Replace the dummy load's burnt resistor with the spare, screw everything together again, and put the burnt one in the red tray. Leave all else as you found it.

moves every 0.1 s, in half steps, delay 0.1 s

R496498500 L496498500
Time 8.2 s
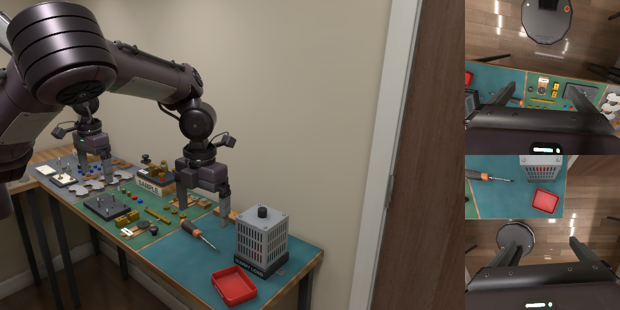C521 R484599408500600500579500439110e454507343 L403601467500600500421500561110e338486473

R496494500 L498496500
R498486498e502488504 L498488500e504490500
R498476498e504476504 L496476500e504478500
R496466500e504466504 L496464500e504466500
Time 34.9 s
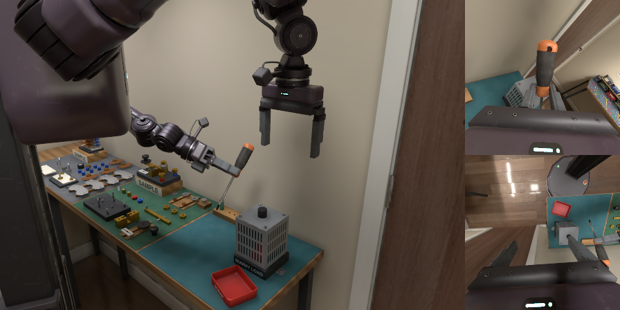C521 R528559410500600500424500565090e514465341 L506594457589536471490453412026e387544520

R473498565500500500460 L529466468525544455500
R474496563500500500470 L528468465523542454500
R475496562e505494562 L526474466522540453500
R474496563e500494562 L522476469519536453500
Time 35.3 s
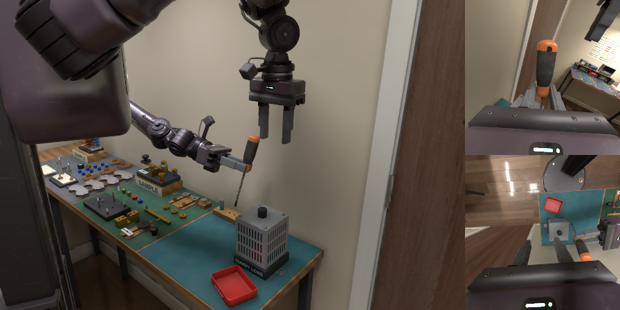C521 R523559425500600499424500565046e516464355 L513587450584512447449482416026e394547521

R474496563e500498562 L514482476513528464500
R474496563e498502561 L509488484509518475500
R474496563e496502562 L503494490505508487500
R474496559501500498500
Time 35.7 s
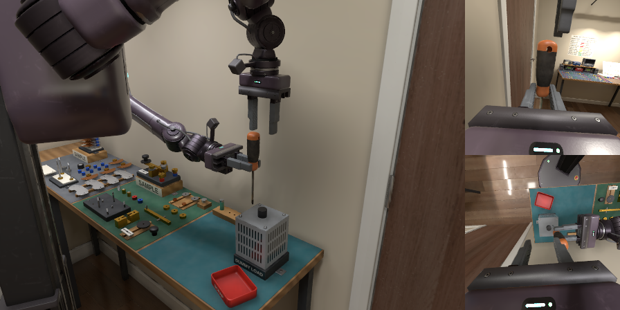C521 R518558440500600499424500565046e515464369 L516585447576500435435500424026e400549521

R478496547
R483498534
R493498517 L500498496
hold
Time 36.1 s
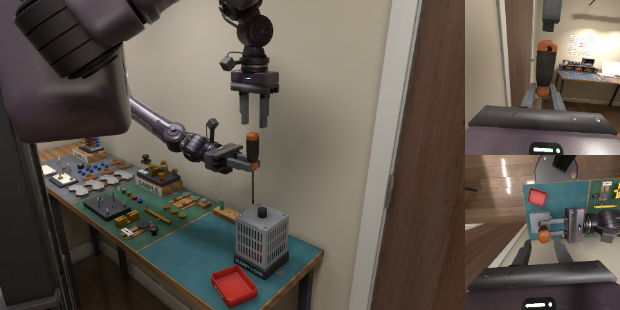C521 R514558448500600499424501565046e514465377 L516585447576500435435500424026e400549521

R500498496
hold
hold
hold
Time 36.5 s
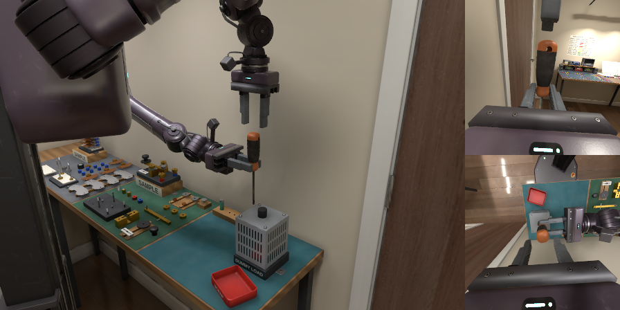C521 R515558448500600500424500565046e514465377 L516585446576500435435500424026e400549521

R497498496
hold
hold
R498516495502500501500
R497534494
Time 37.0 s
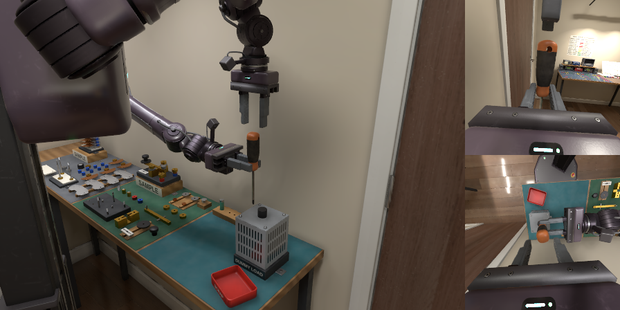C521 R515558448500600500424500565046e514465377 L516585447576500435435500424026e400549521

R497544494503498499500
R498546495
R497546496
R499544497
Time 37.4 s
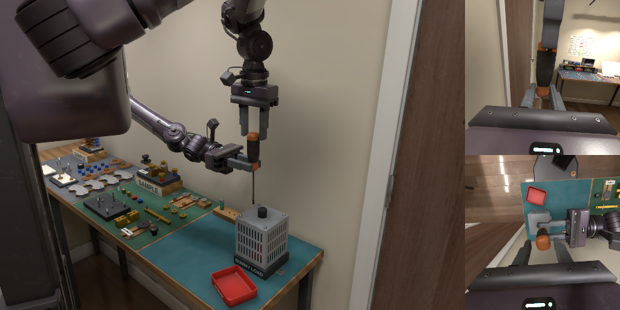C521 R514568448500600501424499565046e517471378 L516585447576500435435500424026e400549521

R499544497
R497544496
R497538496
R499530497
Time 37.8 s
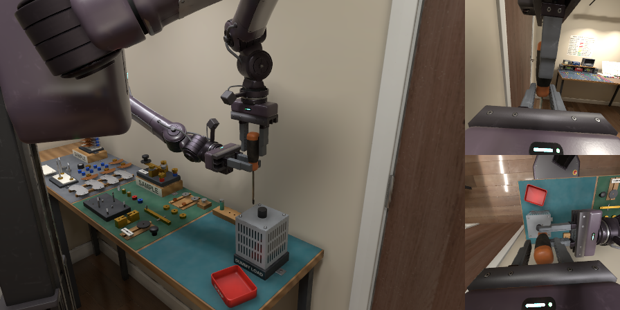C521 R514579447500600501424499565046e518476380 L516585447576500435435500424026e400549521

R499516497
hold
hold
R499498497500500500460
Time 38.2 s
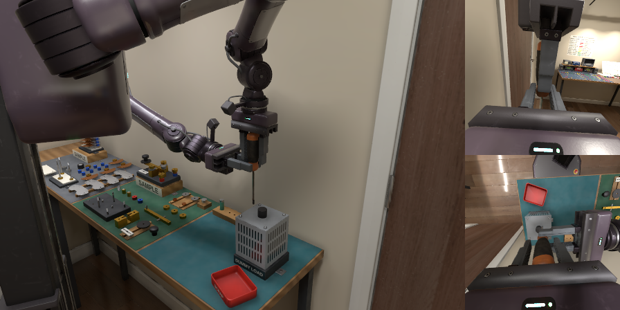C521 R514582448500600501424499565046e519478380 L516585447576500435435500424026e400549521

R499498497500500500460
R497498496500500500460
R497498496500500500460
R499498497500500500471
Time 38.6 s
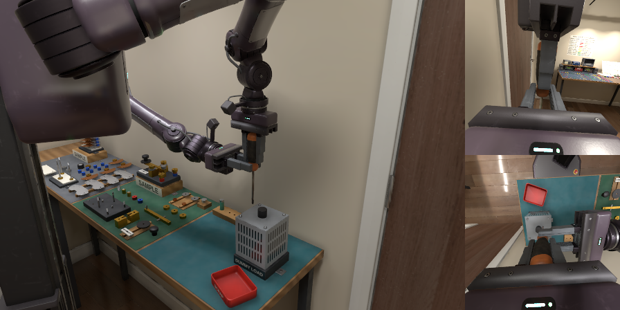C521 R514582448500600501424499565029e518478380 L516585447576500435435500424026e400549521

hold
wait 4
L497498496500502500518
hold
hold
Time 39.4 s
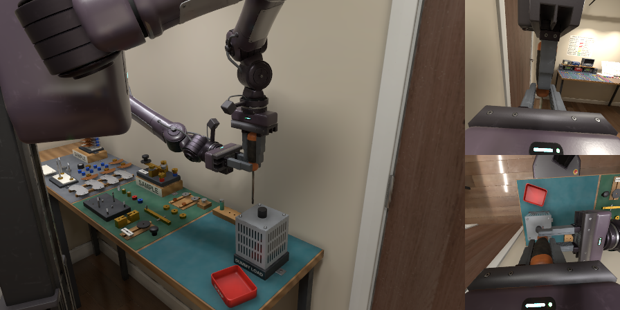C521 R514582448500600501424499565029e518478380 L516585447576500435435499424026e400549521

hold
hold
hold
L490500506
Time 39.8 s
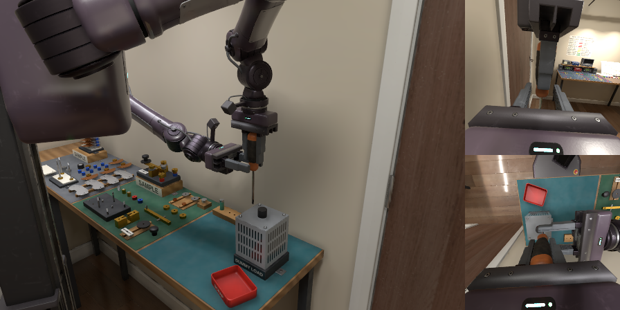C521 R514582448500600501424499564029e518478380 L516585447576500435435499424044e400549521

L473500519
L461498533
L457498540
L455500553
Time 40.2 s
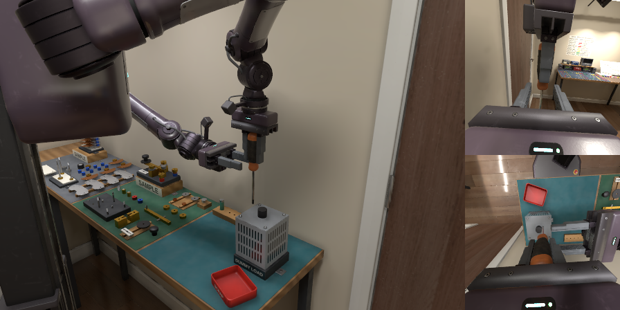C521 R514582448500600501424499564029e518478380 L509585454576500435435500424044e395542525

L451502567
R499498497500524500500e499502502 L449502579
R499500497500566500500 L448502586
R497498498499594502500 L448502590
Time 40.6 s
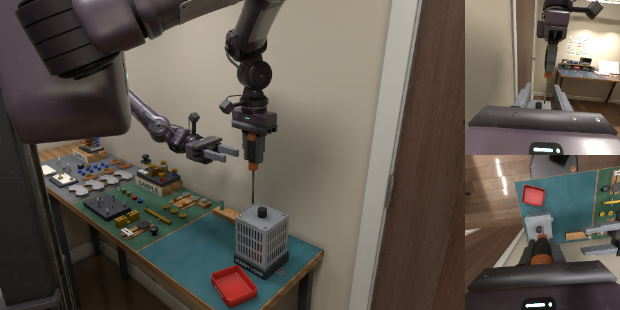C521 R514582448500600501441499581029e519479380 L497586472576500435435499424044e389529530

R493498496499602502500 L448500590
R490498494500602500500 L448502590
R487498495500602500500e505520498 L448502590
R485498494500602500500e499500506 L448502590
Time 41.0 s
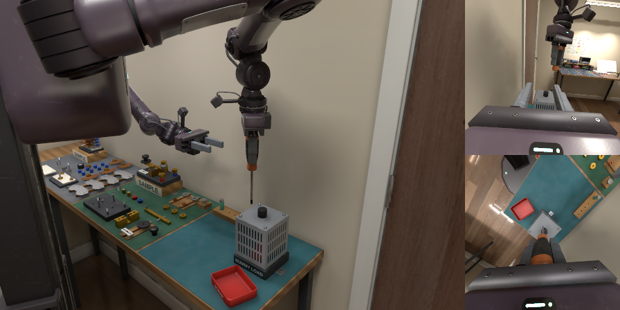C521 R513582447500600501516499599029e521485378 L486586492575500434434499425044e388518533

R482498495500602500500e499502506 L448502590
R483498493500602500500e497498505 L449502588
R486498492500602500500e499500502 L452502583
R490500494500602500500e498500508 L460500567
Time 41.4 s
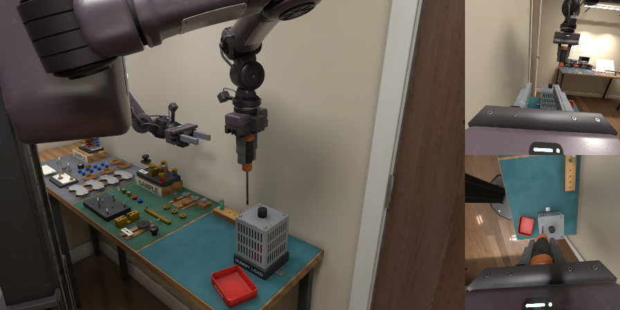C521 R509582447500600500581499559029e521485378 L475587513575500434434500425044e386516533

R491504495499602502500e502510505 L472500546
R496506495502602501500e500506504 L484500525
R500508496502602501500e499508506 L493500508
R499506497500578500500e501514507
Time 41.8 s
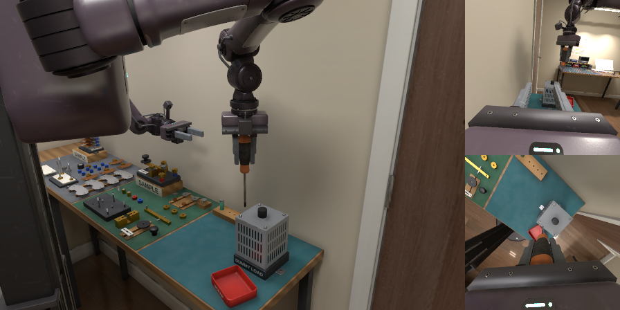C521 R509583447500600501599500484029e521486378 L471587520575500434434499425044e385519532

R497504496500538500500
hold
hold
hold
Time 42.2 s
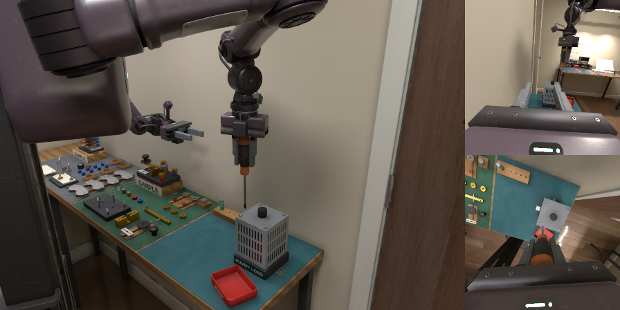C521 R509584447500600500595500468029e522488378 L471587520576500434434499424044e385519532

hold
hold
L498496495
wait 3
L500496496
L504498493498500503500
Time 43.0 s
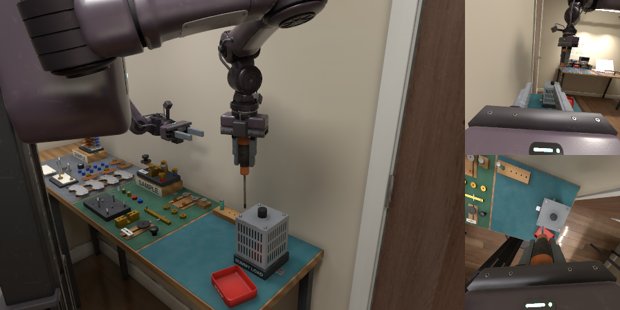C521 R509584447500600500595500468029e522488378 L471587520576500435435499424044e385519532

L512500491494500510500
L523500488490502517500
L528502486487502523500
R499498497 L530504482484502528500e521484512
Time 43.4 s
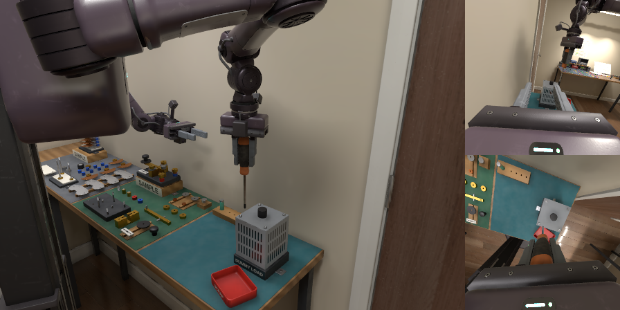C521 R509584447500600500595500468029e522488378 L476588518575504434435486426044e387516533

L526508482485502535500e524472515
L519510486487500541500e518466512
L511514488487498543500e510464510
L501516489490496543500e508466507
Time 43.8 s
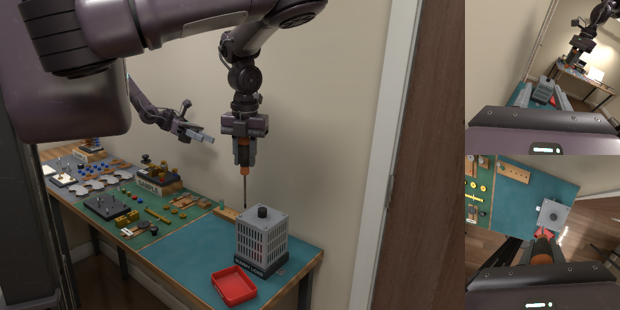C521 R509584447500600500595500468029e522488378 L481590515571518432443459429044e391509536

L492516493493494542500
L485516498494492540500
L481512501497492535500e495470502
L481510501499494527500
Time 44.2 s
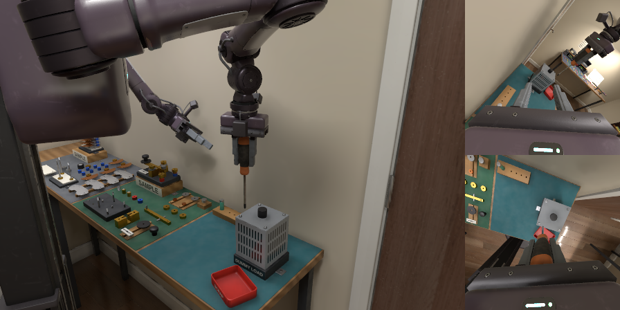C521 R509584447500600500595500468029e522488378 L478594515567535435461441429044e391501537

L483508502499494522500
L488506498499496513500
L495500497
hold
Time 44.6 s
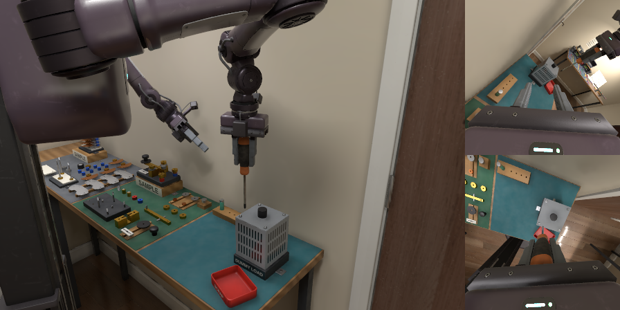C521 R509584447500600500595500468029e522488378 L476596515565542437471437428044e391498536

hold
hold
L497500496499500502500
L498502495500498504500
L502504492500496504500
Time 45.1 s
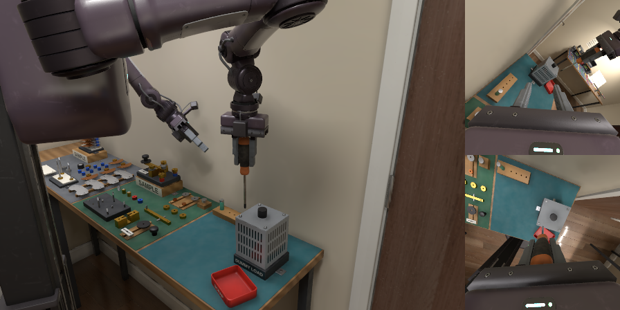C521 R509584447500600500595500468029e522488378 L476596515564543437472436428044e391498536

L506506490498496508500
L508510486498494512500
L509512484498492515500
Re500502504 L508514482497492517500e496514500
